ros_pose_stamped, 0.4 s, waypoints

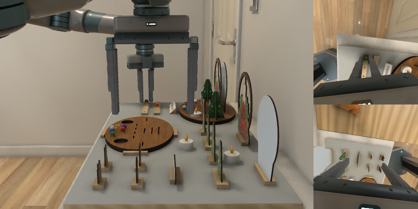R 496 -447 176, 0 0 -100, -91 42 1, 128. L 726 164 38, 0 0 -100, 99 -17 0, 24. Camera 247 -1041 343, 39 89 -24, 92 -40 -2
right_pose: {position: {x: 0.4957, y: -0.4470, z: 0.1760}, orientation: {x: 0.537, y: -0.844, z: -0.002, w: 0.001}}
right_gripper: {position: 0.1280}
left_pose: {position: {x: 0.7255, y: 0.1643, z: 0.0384}, orientation: {x: 0.766, y: 0.643, z: 0.001, w: 0.001}}
left_gripper: {position: 0.0237}

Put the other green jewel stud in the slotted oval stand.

right_pose: {position: {x: 0.4960, y: -0.4473, z: 0.1757}, orientation: {x: 0.541, y: -0.841, z: -0.003, w: -0.002}}
left_pose: {position: {x: 0.7256, y: 0.1637, z: 0.0391}, orientation: {x: 0.765, y: 0.644, z: 0.000, w: 0.002}}
left_gripper: {position: 0.0000}
